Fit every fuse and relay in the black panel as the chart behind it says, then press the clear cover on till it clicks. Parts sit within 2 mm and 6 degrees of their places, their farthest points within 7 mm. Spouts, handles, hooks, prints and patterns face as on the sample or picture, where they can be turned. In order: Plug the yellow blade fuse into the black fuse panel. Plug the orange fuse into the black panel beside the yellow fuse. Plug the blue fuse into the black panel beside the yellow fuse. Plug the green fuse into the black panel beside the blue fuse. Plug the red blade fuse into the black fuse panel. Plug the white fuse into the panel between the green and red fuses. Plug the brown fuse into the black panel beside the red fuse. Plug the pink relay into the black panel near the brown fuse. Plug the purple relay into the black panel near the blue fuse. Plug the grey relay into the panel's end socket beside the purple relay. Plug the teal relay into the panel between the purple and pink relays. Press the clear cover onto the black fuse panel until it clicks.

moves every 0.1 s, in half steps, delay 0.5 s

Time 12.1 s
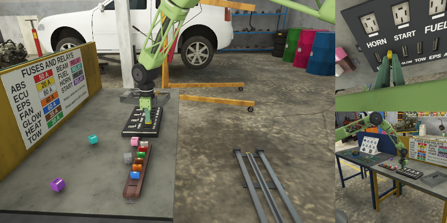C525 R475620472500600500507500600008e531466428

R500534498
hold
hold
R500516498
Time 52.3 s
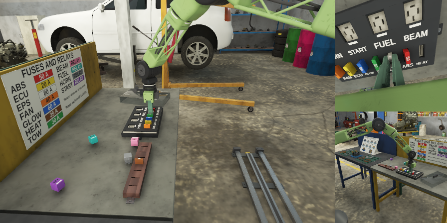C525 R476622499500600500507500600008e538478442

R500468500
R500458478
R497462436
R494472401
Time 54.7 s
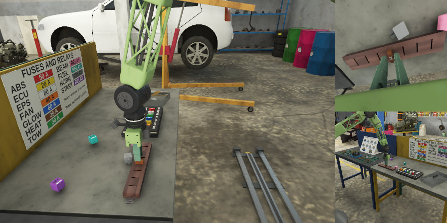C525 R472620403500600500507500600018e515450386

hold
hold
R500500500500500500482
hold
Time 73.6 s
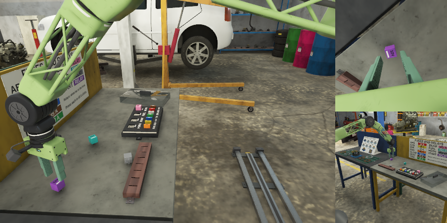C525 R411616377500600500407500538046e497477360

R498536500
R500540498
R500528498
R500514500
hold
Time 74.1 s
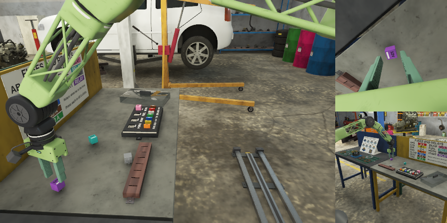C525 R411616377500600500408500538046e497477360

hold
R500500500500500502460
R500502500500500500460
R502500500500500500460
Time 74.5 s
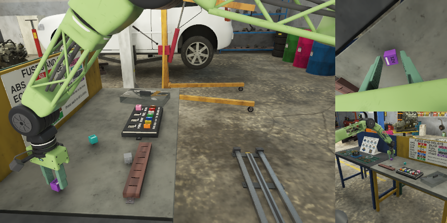C525 R411624377500600500408500538046e495483361

R500500500500500500466
R500500500
hold
hold
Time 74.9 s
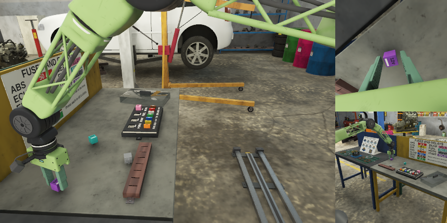C525 R411624377500600500408500538044e495483361

hold
R500478500
R501454504
R510432522500498500500
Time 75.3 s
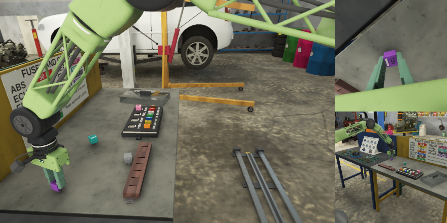C525 R411624377500600500408500538027e495483361

R518428546500496500500
R533446577500494500500
R544474604500492500500
R549494619498490500500
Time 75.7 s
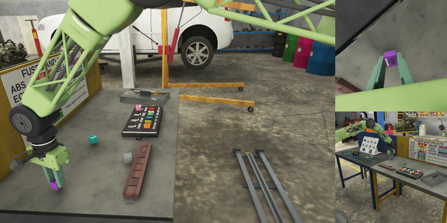C525 R411619377500600500408500538027e496479361

R551498621500488498500
R551498621500490498500
R551502621500490500500
R553500622500490500500
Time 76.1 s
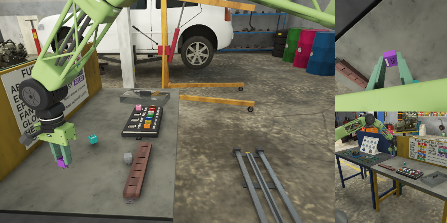C525 R418608393499600500406499534027e502469371

R551500621502490500500
R549500621502490500500
R551500621500490500500
R553500622500488500500
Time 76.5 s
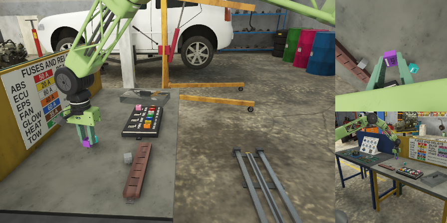C525 R429608419500600499404500526027e508467388

R551500621500488500500
R549500619500490500500
R548502615502490500500
R542512601502492500500
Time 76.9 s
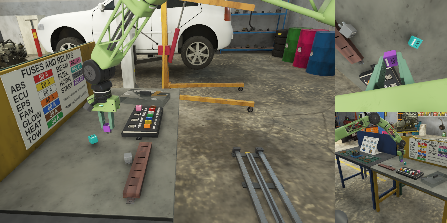C525 R438608442500600500402500520027e514467401

R536522582500494500500
R521532551500496500500
R509532520
R499522504
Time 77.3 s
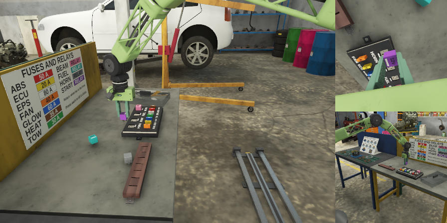C525 R450608469500600499401500511027e522470418

R500512500
R500504500
hold
hold
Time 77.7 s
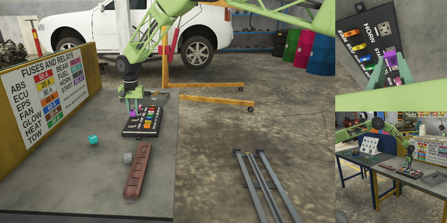C525 R456614484500600500400500507027e527478430

hold
R502506498
R502512498
R500516498
R500518500
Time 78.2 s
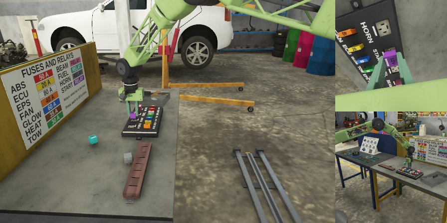C525 R456616484500600500400500507027e527479430

R500520500
R500524500
R502526500
R502530500
R502534500
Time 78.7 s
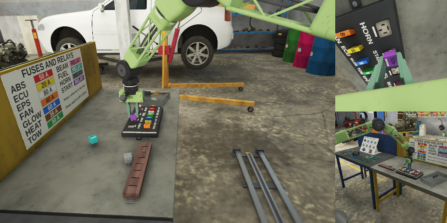C525 R456618484500600500400500507027e527481430

R500534500
R500536500
R502538500
R502530500
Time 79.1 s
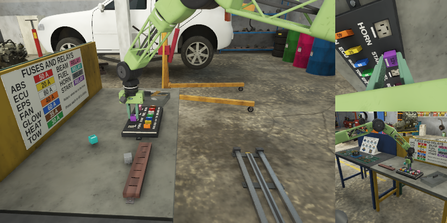C525 R456620484499600500400499507027e526482430

R502522500
R502516500
R502510500
R502506500
R502500500
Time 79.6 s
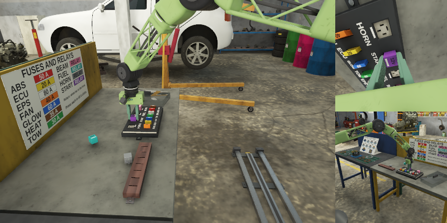C525 R456620484499600500400499507027e526483430

hold
hold
R502500500500500500510
hold
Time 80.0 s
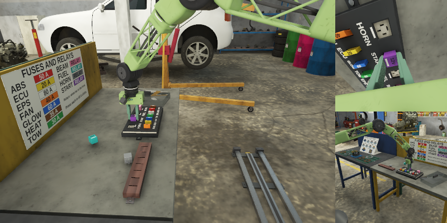C525 R456620484499600500400499507027e526482430

hold
hold
R500490500
R500472500
R499454486496498499500
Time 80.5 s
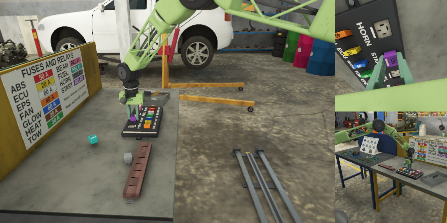C525 R456620484499600500400499507032e526482430

R498444457486494499500
R500454423476488500500
R501474394467484500500
R500490376460482499500
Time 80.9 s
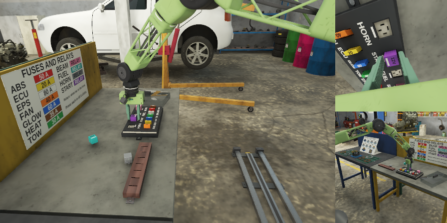C525 R456620484500600500400500507038e527481430

R502496366456482498500
R503496364456482496500
R504494367456480496500
R505500371458480494500
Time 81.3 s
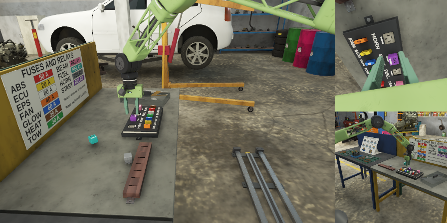C525 R456609475500600491400500502038e528473427

R506506379461482493500
R504524403469488492500
R503548440482494497500
R506556469492498499500
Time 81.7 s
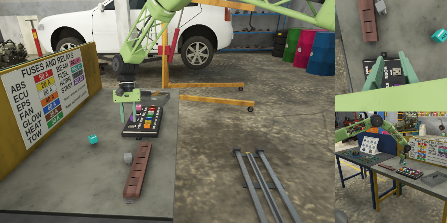C525 R457607443506591459401500487038e523472421

R506540481
R503522486
R502510490
R501506496
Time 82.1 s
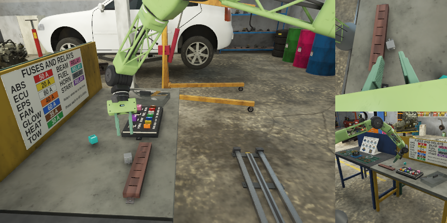C525 R458610420515578439403500476038e517480416

R500502498
hold
hold
hold
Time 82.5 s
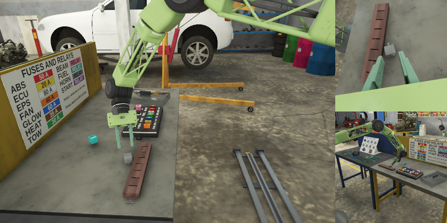C525 R459618416516577438403500476038e516484416

R502512488
R506522477500498500500
R507526475
R505522483
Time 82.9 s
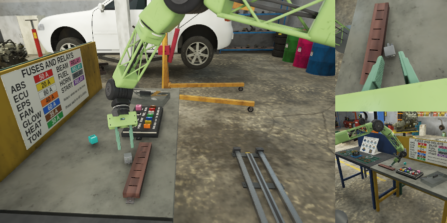C525 R459618416516577438403500476038e516484416

R503512492
R500504498
hold
R500500500500500500462
